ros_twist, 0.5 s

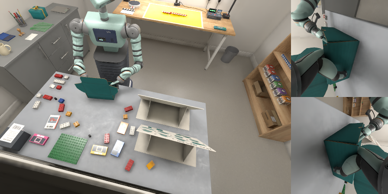R 504 -91 822, 67 -9 -74, 6 100 -7, 5, tips 11 28 104, 17 46 103, 3 46 104. L 510 113 833, 66 0 -75, 1 100 0, 26, tips 13 -23 104, 17 -64 105, 3 -61 105. Base. Camera 1166 348 1741, -57 3 -82, -5 100 7

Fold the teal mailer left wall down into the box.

right_twist: {linear: {x: -0.001, y: 0.003, z: 0.009}, angular: {x: 0.00, y: 0.04, z: 0.00}}
right_gripper: {position: 0.001}
right_thumb: {thumb_x: -0.003, thumb_y: 0.000, thumb_z: 0.000}
right_index: {index_x: 0.000, index_y: 0.000, index_z: 0.000}
right_middle: {middle_x: 0.000, middle_y: 0.000, middle_z: 0.000}
left_twist: {linear: {x: 0.000, y: -0.003, z: 0.002}, angular: {x: 0.00, y: -0.01, z: 0.00}}
left_gripper: {position: 0.007}
left_thumb: {thumb_x: 0.002, thumb_y: -0.014, thumb_z: -0.003}
left_index: {index_x: 0.000, index_y: 0.010, index_z: -0.001}
left_middle: {middle_x: 0.000, middle_y: 0.008, middle_z: 0.000}
cmd_vel: {linear: {x: 0.000, y: 0.000}, angular: {z: 0.000}}
